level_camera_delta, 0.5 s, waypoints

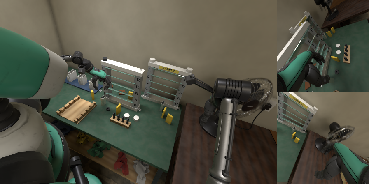R 301 361 337, 2 100 -1, 64 0 77, 66, tips 15 6 125, 23 87 126, 6 87 126, -10 40 66, -21 39 60. L -182 509 665, 1 100 -1, -96 0 -28, 45, tips 16 -17 124, 24 -77 125, 6 -77 126, -10 -40 66, -21 -39 59. Base. Camera 721, 6 62 78, 99 -10 0

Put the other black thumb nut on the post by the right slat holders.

R500499501500500500499t500500500i500500500m500500500r500500499l500500500 L527675524501504499501t501501500i500500500r500500500l500500499 B500500500
